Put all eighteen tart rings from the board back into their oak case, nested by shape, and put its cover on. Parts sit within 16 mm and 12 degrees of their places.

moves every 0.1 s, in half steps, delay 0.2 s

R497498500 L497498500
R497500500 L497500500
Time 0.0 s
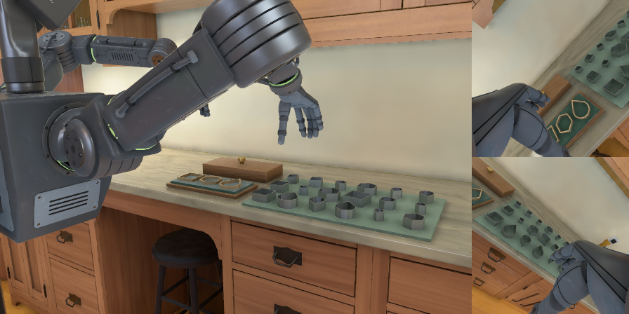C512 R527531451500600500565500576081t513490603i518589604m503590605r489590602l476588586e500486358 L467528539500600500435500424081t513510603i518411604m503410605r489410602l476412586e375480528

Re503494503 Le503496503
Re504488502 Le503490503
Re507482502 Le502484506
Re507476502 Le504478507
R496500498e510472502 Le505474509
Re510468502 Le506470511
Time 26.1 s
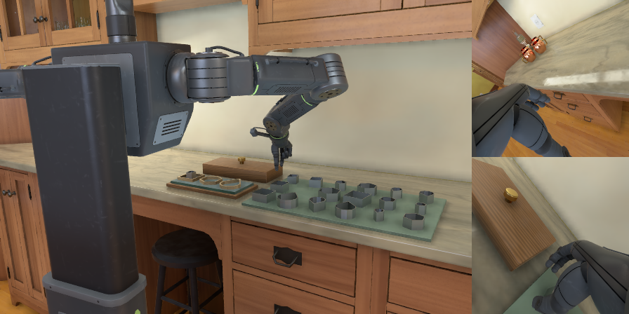C512 R533579577500600500529500596046t512510604i520568605m505568605r492534556l482533550e553503491 L336547585500600500532500405081t513510603i518411604m503410605r489410602l476412586e313500494

hold
hold
R503500497
hold
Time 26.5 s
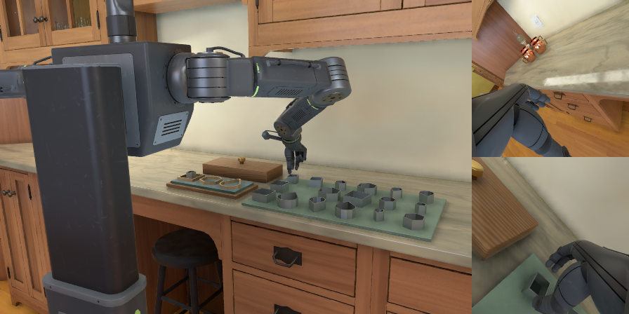C512 R545582575500600500543500590046t512510604i520568605m505568605r492534556l482533550e554504489 L337547585500600500532500405081t513510603i518411604m503410605r489410602l476412586e313500494

hold
R501512496
R501524496
R501530496
R501528496t500504500i500497500m500498500
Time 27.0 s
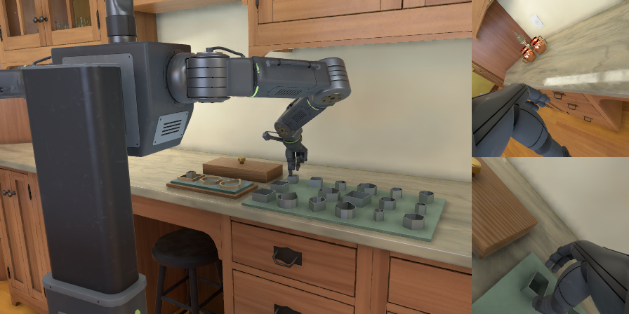C512 R546583575500600500543500590046t512510604i520568605m505568605r492534556l482533550e554505489 L336547585500600500532500405081t513510603i518411604m503410605r489410602l476412586e313500494

R500522497t500509500i500492500m500492500
R500516497t500512500i500488500m500489500
R501508499t500511500i500489500m500489500
Rt501504500i500499500m500499500r500500499l500500499
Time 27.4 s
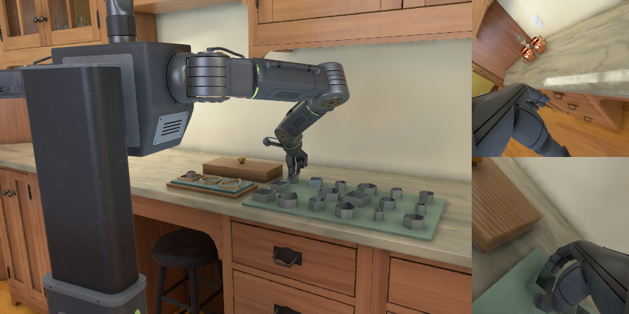C512 R546588575500600500543500590036t512515604i520563605m505564605r492534556l482533550e553508489 L337547586500600500532500405081t513510603i518411604m503410605r489410602l476412586e313500494

Rt501513497i499496498m500497498r500500497l500500498
Rt502522493i499492497m500493496
Ri499490497l500500498
Rt502522493i499487497m500489497r500500498l501500498
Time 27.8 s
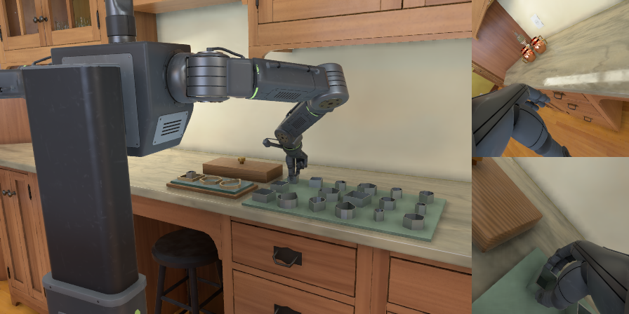C512 R546588575500600500543500590028t513520604i520560605m505560605r492534554l482533549e553508490 L336547585500600500532500405081t513510603i518411604m503410605r489410602l476412586e313500494

R500486497r500500498e501488499
R500462497r500500498l501500498e505474491
R484436499501494501500r500500498l500500498e507460493
R458414502501482501500
R420420507500466500500i498488497r499500498l500500498
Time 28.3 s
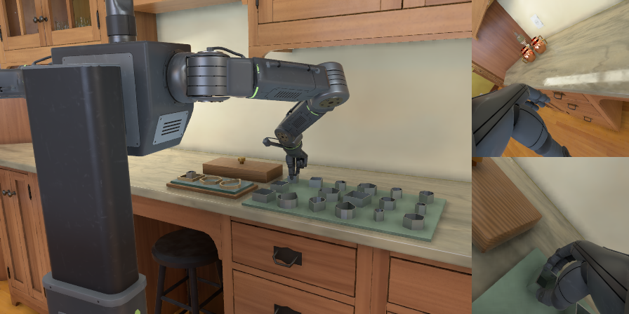C512 R546588575500600500543500590027t513520604i520560605m506560605r492534552l483533547e553507489 L337547586500600500532500405081t513510603i518411604m503410605r489410602l476412586e313500494

R389444511500450500500
R366472515500438500500r500501498l500501499e484482537
R355490518500434500500e474484549
R351496517500432500500
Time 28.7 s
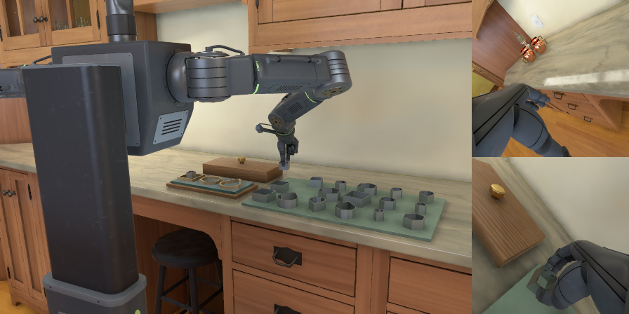C512 R536575576500600500529500596027t513520604i520559605m506560605r492534549l482533544e554500489 L336547585500600500532500405081t513510603i518411604m503410605r489410602l476412586e313500494

R349498516500432500500
R349498516500430500500r499501499l500501499
R349498516501430501500e446484573
R349498516500432503500 Le500500503
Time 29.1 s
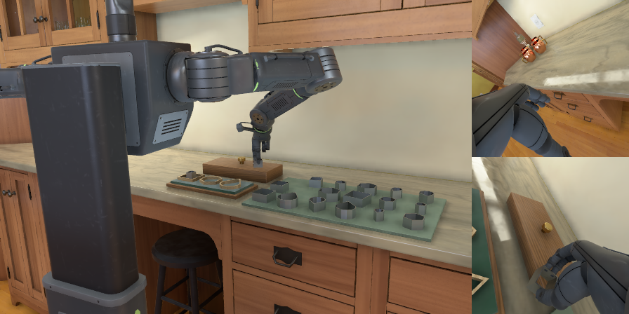C512 R512574580501600500492500600027t513520604i520560605m506560605r492535548l482534544e549498498 L336547586500600500532500405081t513510603i518411604m503410605r489410602l476412586e313500494

R349498516500432503500
R351498517500432500500
R351498517501432501500
R358500516501436501500
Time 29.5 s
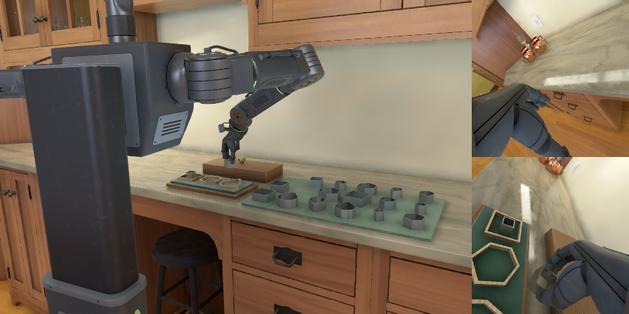C512 R491574583501600500459501591027t513520604i520560605m506560605r491536547l482535543e540495510 L336547586500600500532500405081t513510603i518411604m503410605r489410602l476412586e313500494

R375502512500444503500
R401508510501456501500
R432516506501468501500
R460518502501480501500
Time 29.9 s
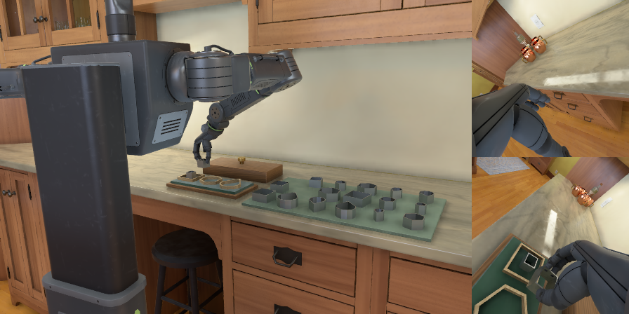C512 R465574586501600500426501568027t513520604i520560605m506560605r491536547l482535543e528499521 L336547586500600500532500405081t513510603i518411604m503410605r489410602l476412586e313500494

hold
R494506497
hold
hold
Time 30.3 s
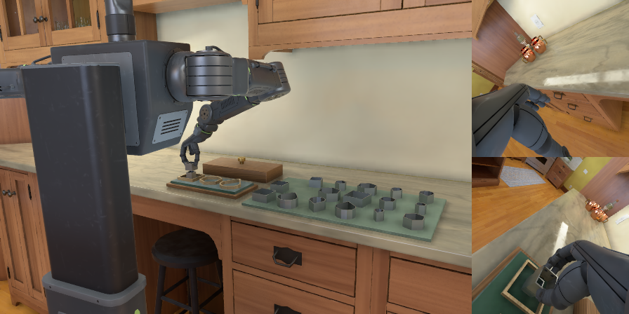C512 R456577587501600500417501556027t513520604i520560605m506560605r491536547l482535543e522505524 L336547586500600500532500405081t513510603i518411604m503410605r489410602l476412586e313500494

hold
R500502497503502500500
R497506497
R497510497504500498500
R499514499
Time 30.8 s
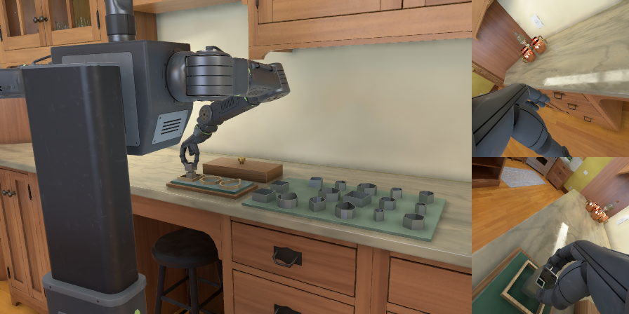C512 R456577588500600501417500556027t513520604i520560605m506560605r491536547l482535543e522506524 L336547586500600500532500405081t513510603i518411604m503410605r489410602l476412586e313500493

R501518499501500499500
R503522497500502500500
R501524496
R501524496
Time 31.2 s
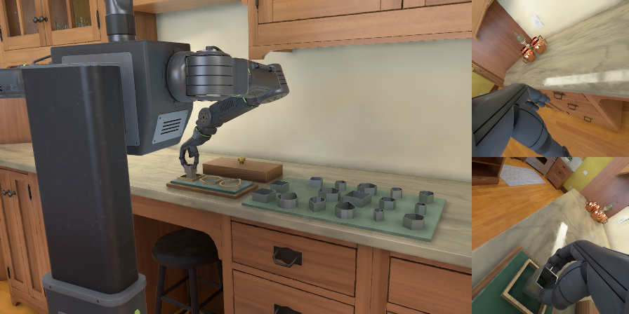C512 R455579588501600502417500556027t513520604i520560605m506560605r491536547l482535543e521507525 L336547586500600500532500405081t513510603i518411604m503410605r489410602l476412586e313500494

R503520497
R501518499
hold
hold
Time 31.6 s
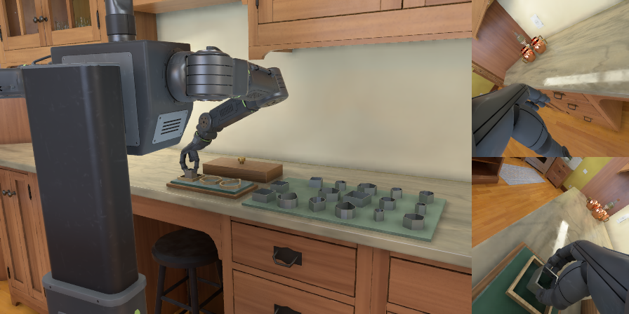C512 R455583588501600502418500557027t513520604i520560605m506560605r491536547l482535543e521509525 L336547586500600500532500405081t513510603i518411604m503410605r489410602l476412586e313500494

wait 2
Rt502517495i500491498m499492497
Rt501506499i500497500m500497500
R501500496t500499500i500501500m500501500
Rt500499500i499501500
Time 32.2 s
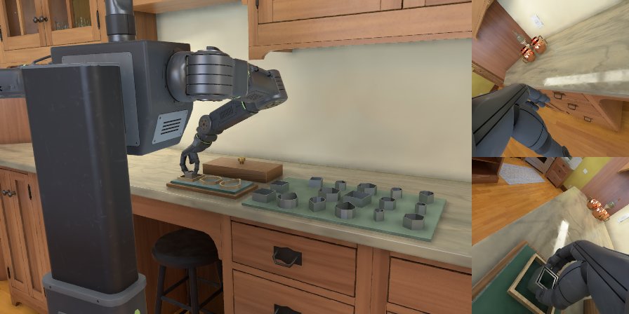C512 R455585588501600502418500557027t513520604i520560605m505560605r491536547l482535543e520511525 L336547586500600500532500405081t513510603i518411604m503410605r489410602l476412586e313500494

Rt500498500i499502500m500502500
Rt500498500i500502500m500502500
Rt500494500i500505500m500505500r500500501l500499501
Rr500499504l500498502
Rt500496500i500502500m500503500r500499503l500498504
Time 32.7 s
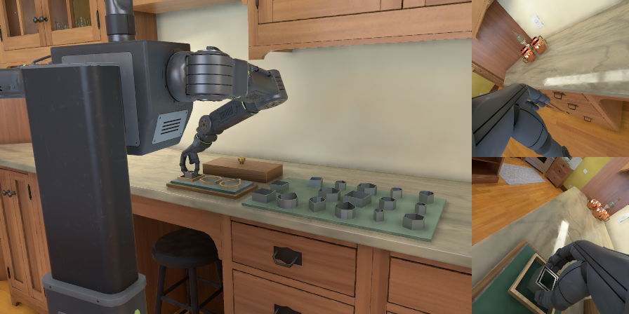C512 R455585588501600502418500557032t513518604i519562605m505562605r491536547l482535543e520511525 L336547586500600500532500405081t513510603i518411604m503410605r489410602l476412586e313500494

Rr500499506
hold
R501496499r500499504l501500501
R501492499i500501500r500500502l501500501e497490503
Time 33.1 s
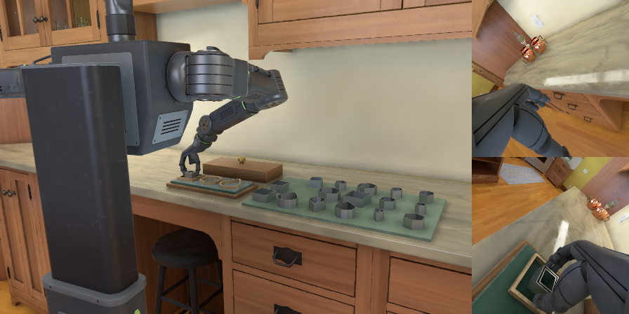C512 R455585588501600502418500557041t512513604i520566605m506566605r491535551l482533546e520511525 L336547586500600500532500405081t513510603i518411604m503410605r489410602l476412586e313500494

R506472497499502501500l501500501
R514452494499506501500t500497500i500503500m500503500l500500501
R552450485496520502500t500494500i500506500m500506500l500500501
R592462477499534501500l500500502e562440465
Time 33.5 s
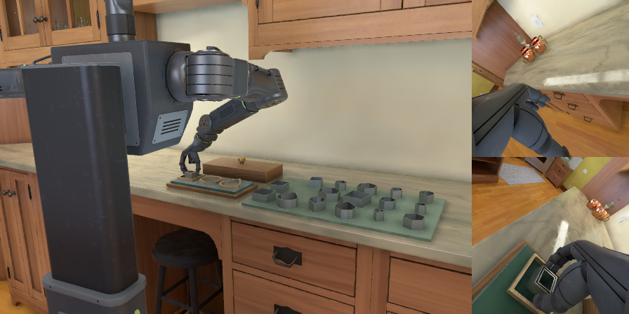C512 R456584588501600502418500557041t513512604i520566605m506566605r491534555l482533548e520509525 L336547586500600500532500405081t513510603i518411604m503410605r489410602l476412586e313500494

R626478470499548501500
R640490466499552501500
R644496465499556501500
R644498465499556501500
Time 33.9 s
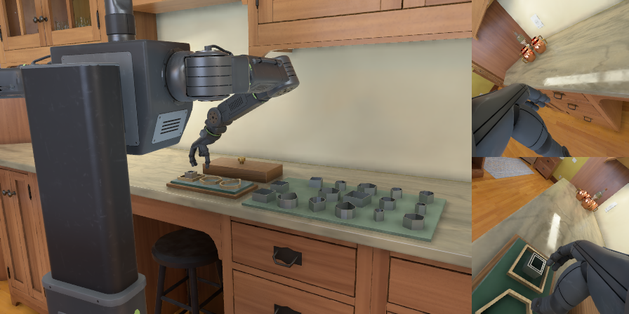C512 R467577585500600501428500569052t512507604i520572605m506572605r491534555l482533549e529500520 L336547586501600500532500405081t513510603i518411604m503410605r489410602l476412586e313499493

R644500465500556500500e573494418
R644500465499556499500 Le499500504
R644500465499556499500
R644498465500556500500
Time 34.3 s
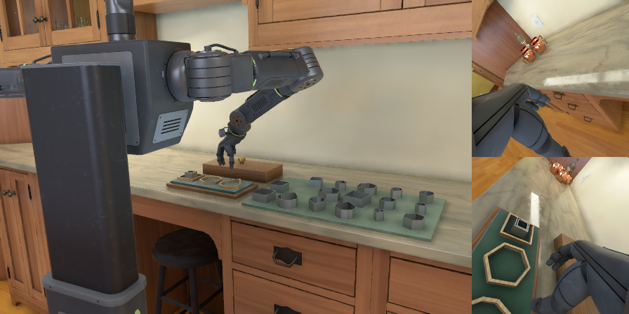C512 R491577580500600500453499588053t512507604i520572605m506572605r491534555l482533550e542497507 L336547586501600500532500405081t513510603i518411604m503410605r489410602l476412586e313500494

R647502464500556500500
R647500464500556500500
R649500466499556499500
R646502466499556499500e526506437
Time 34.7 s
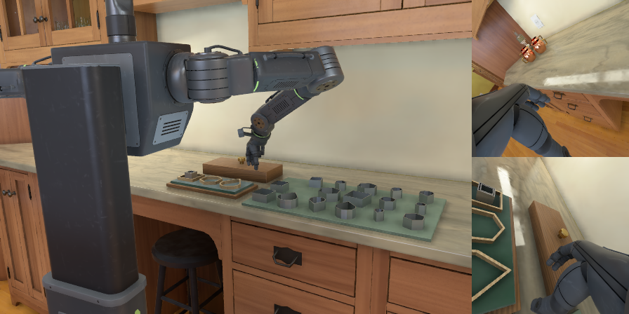C512 R511577575500600500478500598053t512507604i520572605m506572605r491534555l482533550e551498494 L336547586501600500532500405081t513510603i518411604m503410605r489410602l476412586e313499494

R646506466499554499500e519504444
R643510466501552499500e515506454
R635518469501546499500
R621522470501538499500
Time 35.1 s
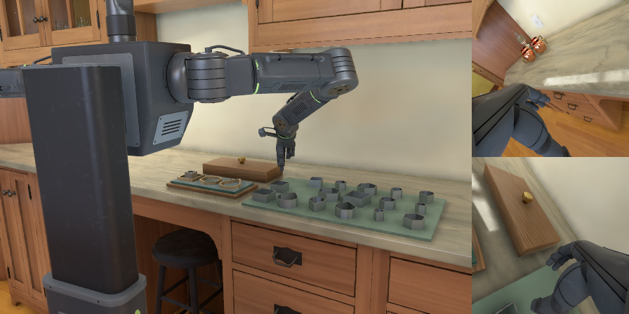C512 R538578569499600500513500599053t512507604i520572605m506572605r491534555l482533550e556500482 L337547585500600500532500405081t513510603i518411604m503410605r489410602l476412586e313499494

R595522476499528499500
R567518483499520499500
R539512490
hold
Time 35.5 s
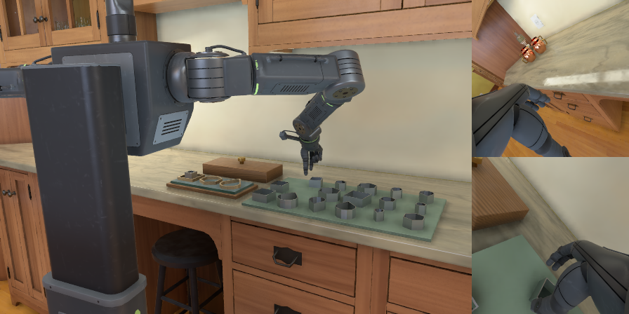C512 R558581565499600500536500593053t512507604i520572605m506572605r491534555l482533550e558501476 L337547585500600500532500405081t513510603i518411604m503410605r489410602l476412586e313499494

R506500497
hold
hold
hold
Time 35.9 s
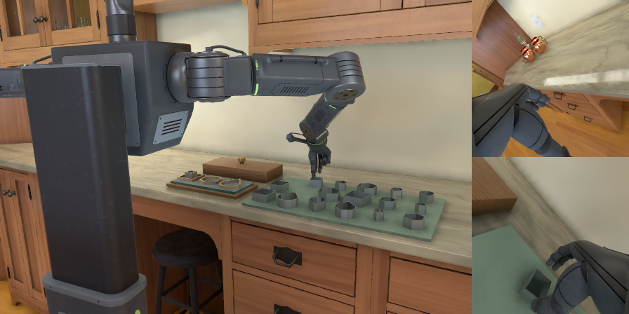C512 R563582563500600500540500592053t512507604i520572605m506572605r491534555l482533550e558502476 L337547585500600500532500405081t513510603i518411604m503410605r489410602l476412586e313499494

hold
hold
R499498499
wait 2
R500510497
R503522497
R503530497
R503530497t500504500i500497500m500497500
R500522497t500510500i500491500m500492500
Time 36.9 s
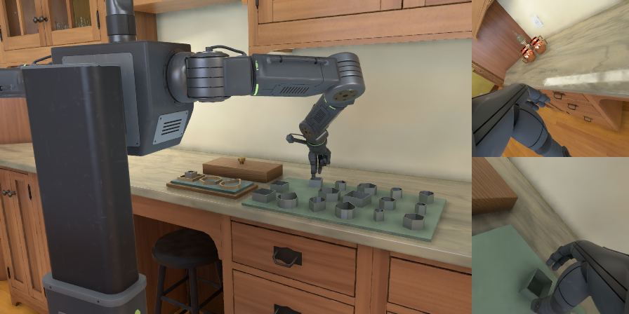C512 R563584563500600500540500592053t512507604i520572605m506572605r491534555l482533550e558503476 L337547585500600500532500405081t513510603i518411604m503410605r489410602l476412586e313499494

R500516497t500513500i500488500m500488500
Rt500504500i500495500m500494500
Rt501506499i500498499r500500499
Rt501515497i499495499m500496498r500500498l500500498
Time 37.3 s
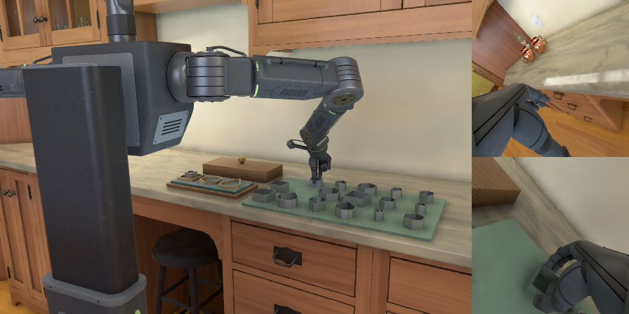C512 R563588563500600500540500592038t512514604i520564605m506565605r491534555l482533550e557505477 L337547585500600500532500405081t513510603i518411604m503410605r489410602l476412586e313499494

Rt502524494i499490498m499491497l501500498
Rr500500498
Rt502523494i499487498m499488497r500500498l501501498
R500486497m500488497r500500498
R500464497r500500498l500500498
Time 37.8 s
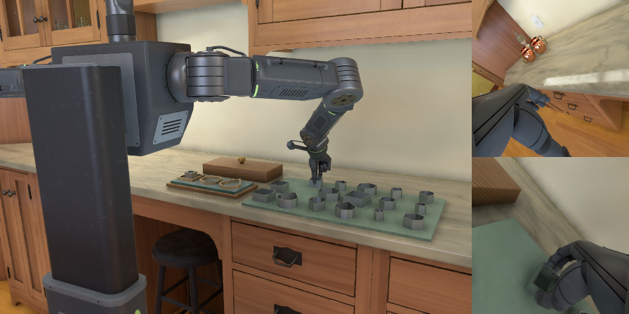C512 R563588563500600500540500592034t513517604i519564605m505564605r491534553l482533548e557506477 L337547585500600500532500405081t513510603i518411604m503410605r489410602l476412586e313499494

R486438501500494500500r500500498l500500498e505464488
R461416507500486500500e507456490
R427420514500474500500r500500498l500500498e500456500
R395444520500462500500e496468513
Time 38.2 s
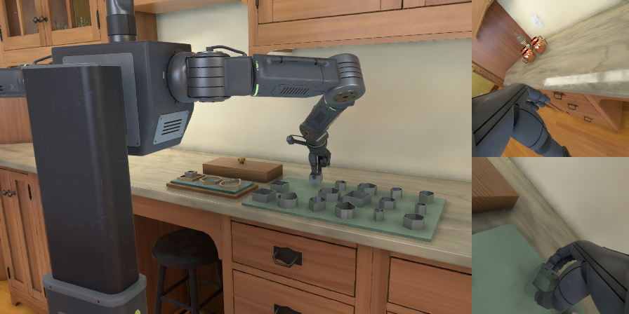C512 R562583564500600500539500592034t512517604i519563605m505563605r492534551l482533545e558503476 L337547586500600500532500405081t513510603i518411604m503410605r489410602l476412586e313499494

R372470526500454500500r500501498l500501498e491484533
R361488527500448500500e488492543
R357496528500446500500e482492554
R357498528501446501500e477490563
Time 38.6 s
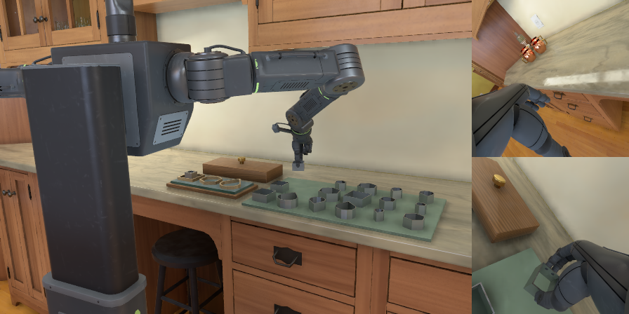C512 R549574567501600500523500597034t512517604i519563605m505563605r492534549l482534544e558498477 L336547585500600500532500405081t513510603i518411604m503410605r489410602l476412586e313499494

R357498528500448503500r500501499l500501500
R357498528500448503500
R357498528500448500500
R357500528500448500500
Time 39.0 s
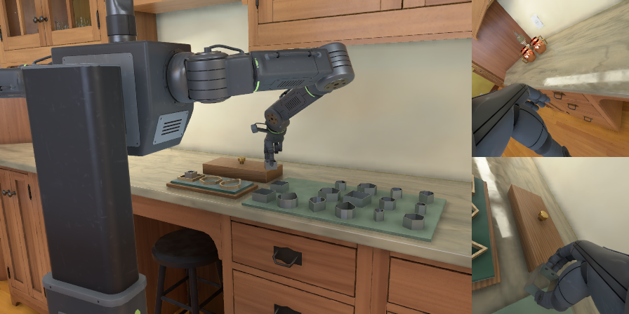C512 R523574573501600500489500599034t512517604i519563605m505563605r492535548l482535543e554496487 L337547586500600500532500405081t513510603i518411604m503410605r489410602l476412586e313499494

R358500527500448500500e445492586
R358498527501448501500e438492587
R358498527501446501500 Le499502501
R358498527501446501500
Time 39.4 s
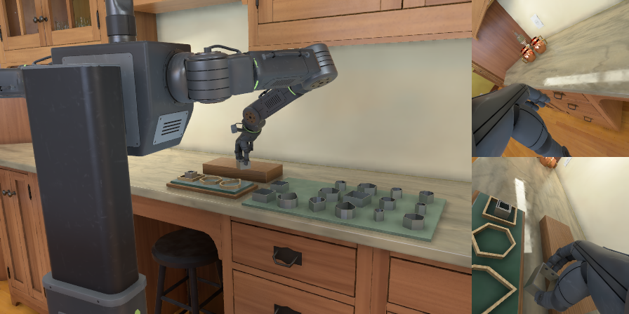C512 R500574578501600500461501592034t512517604i519563605m505563605r492536547l482535543e548496500 L336547586500600500532500405081t513510603i518411604m503410605r489410602l476412586e313499494

R358500527500448500500
R358496527500448503500
R366498524500452503500e423536562
R385502522501458501500e426536554
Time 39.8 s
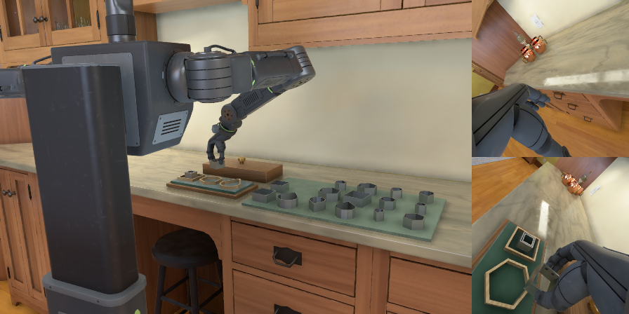C512 R479574582501600500438501579034t512517604i519563605m505563605r492536547l482535543e536496514 L336547586500600500532500405081t513510603i518411604m503410605r489410602l476412586e313500494

R410508515501468501500
R440516509501478501500
R465518503501486501500
hold
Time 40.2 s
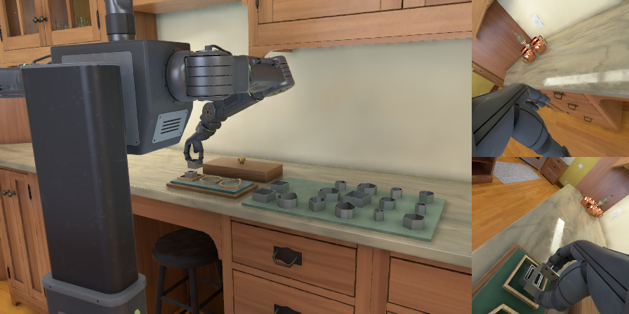C512 R460574587501600500421501561034t512517604i519563605m505563605r492536547l482535543e525501523 L336547586500600500532500405081t513510603i518411604m503410605r489410602l476412586e313499494

hold
hold
R500500497
hold
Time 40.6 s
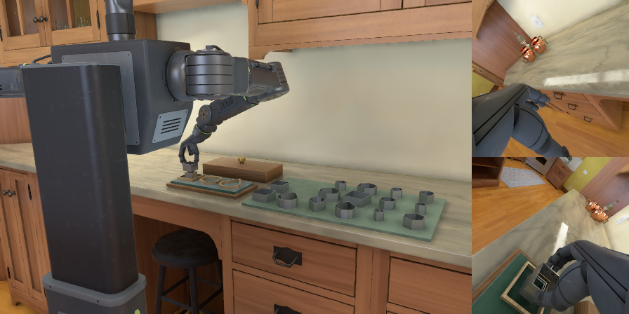C512 R455577588500600500417500556034t512517604i519563605m505563605r492536547l482535543e521505525 L336547586500600500532500405081t513510603i518411604m503410605r489410602l476412586e313499494

hold
R503502497
R504506498499500501500
R504512498
R501514499
R501518499
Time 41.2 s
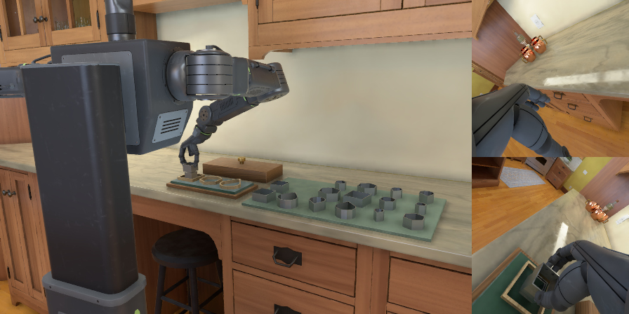C512 R455578588500600500417500556034t512517604i519563605m505563605r492536547l482535543e521506525 L336547586500600500532500405081t513510603i518411604m503410605r489410602l476412586e313499494

R501520499
R501522499
R500524497
R501520499
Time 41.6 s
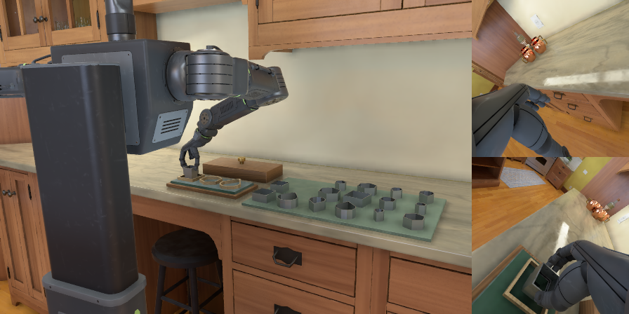C512 R455581588500600499417500556034t512517604i519563605m505563605r492536547l482535543e521508525 L336547586500600500532500405081t513510603i518411604m503410605r489410602l476412586e313499494

R501516499
R501510496
hold
hold
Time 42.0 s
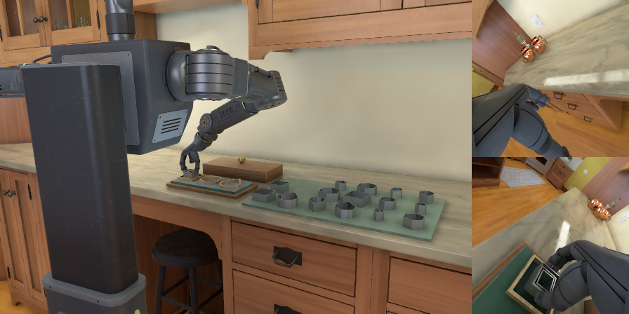C512 R455584588500600499417500556034t512517604i519563605m505563605r492536547l482535543e520511525 L336547586500600500532500405081t513510603i518411604m503410605r489410602l476412586e313499494

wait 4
R503498497
hold
hold
hold
Rt501518496i500491498m500492498
Rt500506499i500497499m500497499
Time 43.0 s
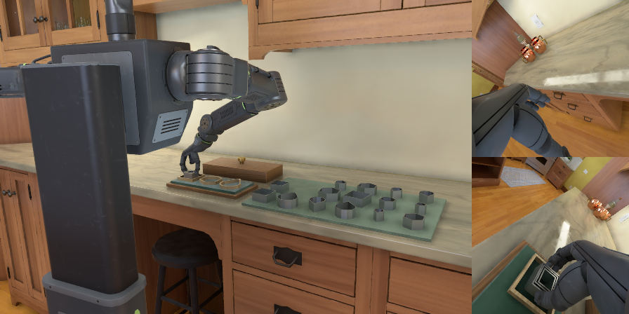C512 R456585588500600499417500556034t512517604i519563605m505563605r492536547l482535543e520512524 L336547586500600500532500405081t513510603i518411604m503410605r489410602l476412586e313499494

R500500497t500499500i500501500m500501500
Rt500499500i499501500m500501500
Rt500498500i500502500m500502500
Rt500498500i500503500m500502500
Rt500494500i500506500m500505500r500499501l500499501
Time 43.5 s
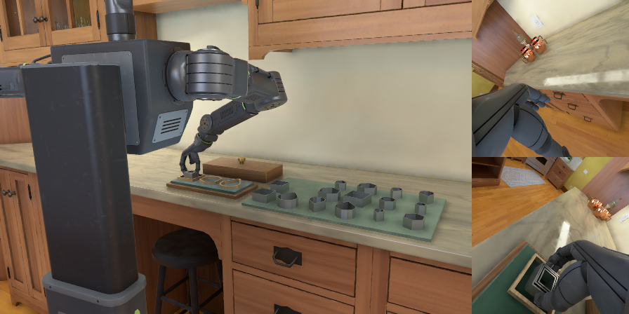C512 R455585588500600499417500556038t512514604i519565605m506565605r492536547l482535543e520512524 L336547586500600500532500405081t513510603i518411604m503410605r489410602l476412586e313499494

Ri500504500r500499504l500500502
Rr500499503l500499503
Rt501499500l501498503
Rr500498503l501498504
R503496497
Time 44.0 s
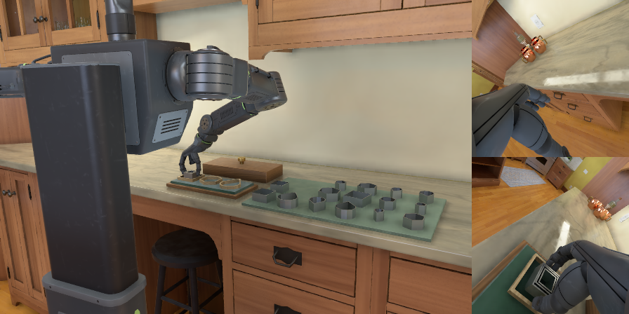C512 R455585588500600499417500556048t512509604i520570605m506569605r492535550l481535545e520512524 L336547586500600500532500405081t513510603i518411604m503410605r489410602l476412586e313499494

R503492497r500499503
R504472496l500500502
R512454492t500497500i500503500m500503500e517464497
R546452477501500499500t500494500i500506500m500506500r500501501
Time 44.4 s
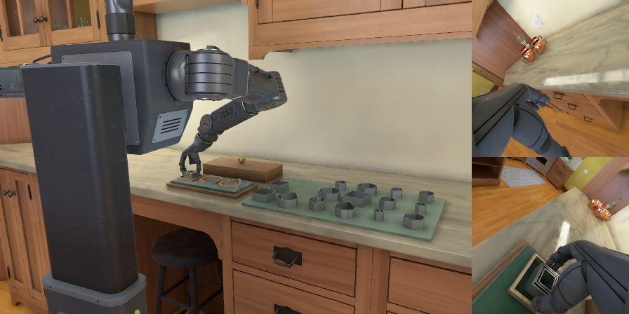C512 R456585588500600499417500556048t513509604i520570605m506570605r492533553l482533549e520512524 L336547586500600500532500405081t513510603i518411604m503410605r489410602l476412586e313499494

R582462461
R613476446r500501501
R626488440r500500501e593490426
R633496438e589494419
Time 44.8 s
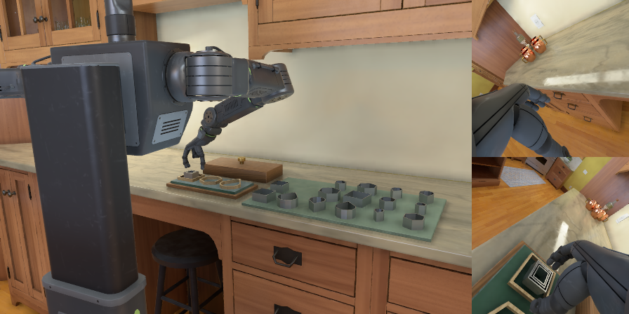C512 R461578585500600500417500556057t513505605i520574605m506574605r492534555l482533550e526506522 L336547586501600500532500405081t513510603i518411604m503410605r489410602l476412586e313500494

R633500438
R632500440499502501500
R632500440
R633502438e560510403
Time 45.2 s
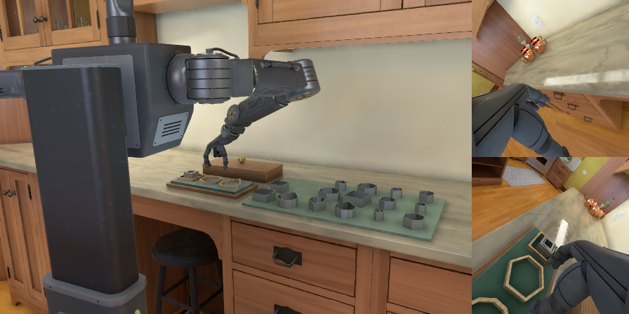C512 R479577577500600501417500556060t513503605i520575605m506575605r492534555l482533550e541504508 L337547585500600500532500405081t513510603i518411604m503410605r489410602l476412586e313500493

R635504437
R635510437499500499500
R632514440
R622520444e525514425
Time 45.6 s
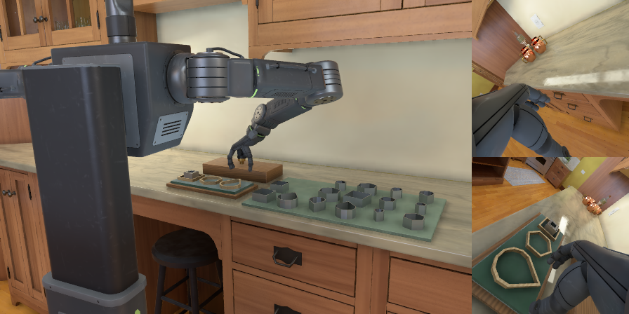C512 R503577567500600501418499557060t513503604i520575605m506575605r492534556l482533550e552506492 L336547585501600500532500405081t513510603i518411604m503410605r489410602l476412586e313500494

R608522450e517512440
R585522461e511508459
R560518471
R535512483
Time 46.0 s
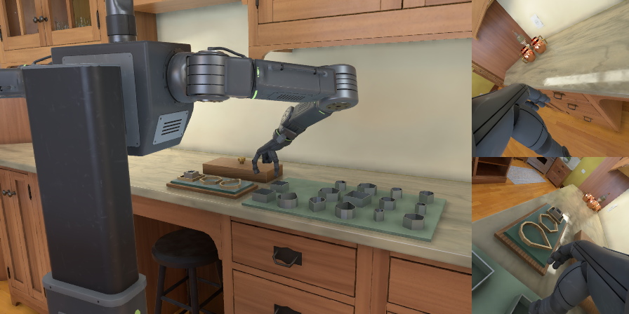C512 R521579559500600501418500557060t513503604i520575605m506575605r492534556l482533550e557509479 L337547585501600500532500405081t513510603i518411604m503410605r489410602l476412586e313500494

hold
hold
hold
R500498497
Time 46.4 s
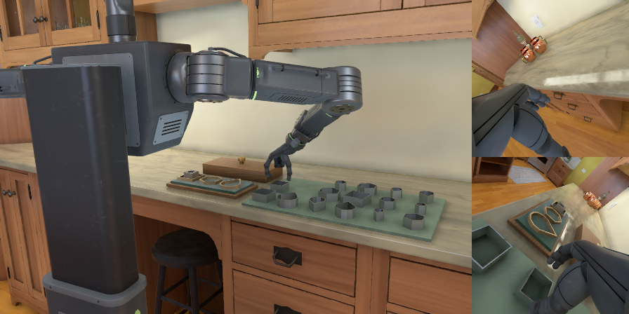C512 R531582554500600500418500557060t513503604i520575605m506575605r492534556l482533550e558510475 L337547585500600500532500405081t513510603i518411604m503410605r489410602l476412586e313500494

hold
R501506496
R503516497
R504526496
R503530497
R501526496t500506500i500494500m500494500
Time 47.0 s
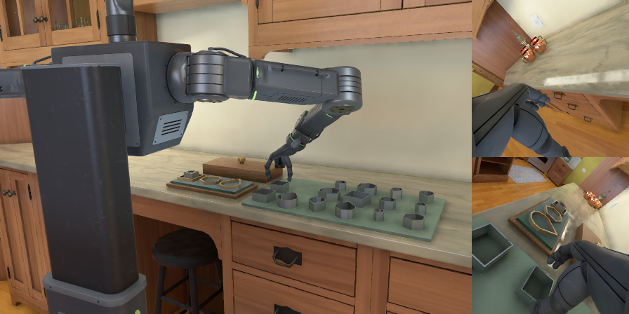C512 R531583554500600500418500557060t513503604i520575605m506575605r492534556l482533550e557510475 L337547585500600500532500405081t513510603i518411604m503410605r489410602l476412586e313500494

R500518497t500511500i500488500m500489500
R500512497t500512500i500487500m500488500
Rt500502500i500499500m500499500
Rt500509499i500497500m499497499r500500499l500500499
